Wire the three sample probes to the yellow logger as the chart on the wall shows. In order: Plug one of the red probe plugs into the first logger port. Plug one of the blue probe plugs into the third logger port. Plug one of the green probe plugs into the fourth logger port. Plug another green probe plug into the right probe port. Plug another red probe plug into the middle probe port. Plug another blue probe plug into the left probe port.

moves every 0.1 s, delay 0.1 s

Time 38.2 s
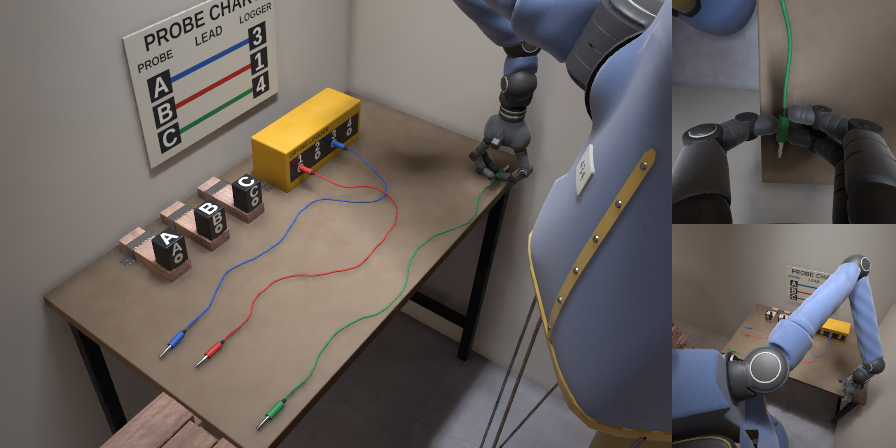C541 R606748574501600500421500561009t500482658i515513660m485515660e524588576

Rt500510495i500494496m500492496
Rt500514493i500491495m500489495
hold
R501499498t500512494i500490496m500490496
R501490498
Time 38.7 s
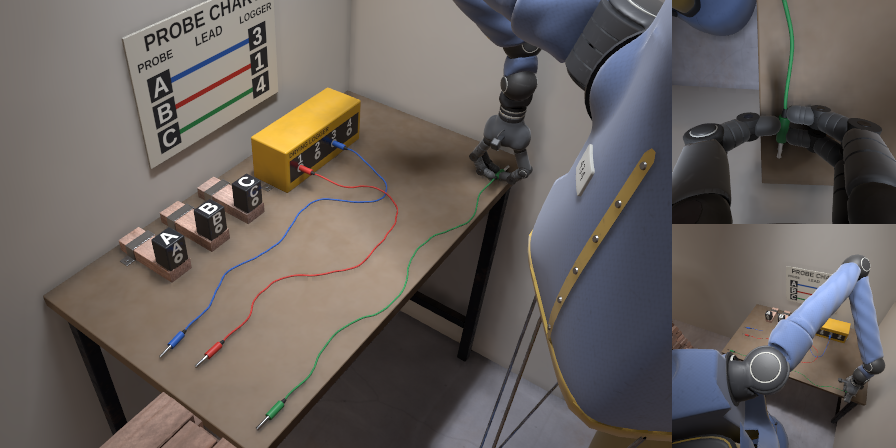C541 R606749574501600500421500561006t500485657i515512659m485513659e525589576

R498479500500498500500i500489495m500489495
R484471503500490500500t500513493
R467470507500480500500
R452479510500472500500
R445489513500466501500
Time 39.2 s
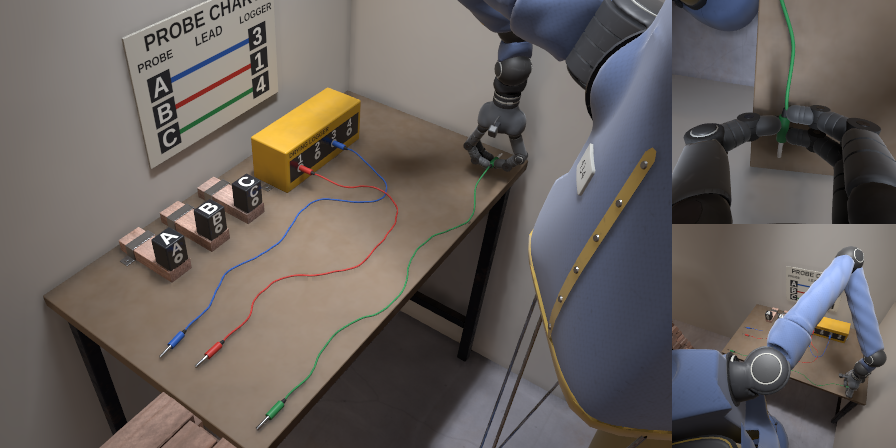C541 R599739576501600500413500549005t500485657i515512659m485513659e516581568

R444495514500464501500
R448497514500464500500
R448498513500464501500
R450498512500464501500
R449499512501464501500
